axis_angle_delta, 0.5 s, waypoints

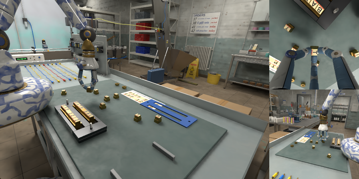R 404 -25 88, -6 -7 -100, -20 98 -5, 15, tips 0 -16 146, 15 10 146, -11 6 145. Base. Camera 123 -698 346, 61 71 -35, 76 -64 4

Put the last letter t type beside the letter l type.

position: -3.5 -8.8 0.4; rotation: 0.02 -0.05 -1.00 49.2; gripper: 0.0; thumb: 0.0 0.7 -0.4; index: -0.8 -0.8 -0.5; middle: 0.6 -0.3 -0.3
base: 0.0 0.0 0.0
